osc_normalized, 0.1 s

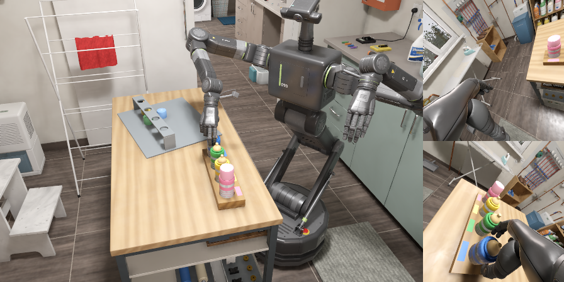R 488 -117 122, 1 0 -100, 80 60 0, 70, tips 15 4 124, 24 89 125, 6 89 125, -10 41 66, -21 39 60. L 350 396 317, 0 0 -100, -97 -25 0, 96, tips 15 12 123, 21 -106 124, 4 -106 125, -13 -107 122, -28 -104 102. Base. Camera 1399 759 950, -60 -58 -55, -69 72 -2

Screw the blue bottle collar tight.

[0.000, 0.000, 0.000, 0.000, 0.000, 0.000, -0.31, 0.000, 0.025, 0.000, 0.000, -0.030, 0.000, 0.000, -0.030, 0.000, 0.000, 0.000, 0.000, 0.000, 0.000, 0.000, 0.000, 0.000, 0.000, 0.000, 0.000, 0.000, -1.00, 0.000, 0.000, 0.000, 0.000, 0.000, 0.000, 0.000, 0.000, 0.000, 0.000, 0.000, 0.000, 0.000, 0.000, 0.000, 0.000, 0.000, 0.000]
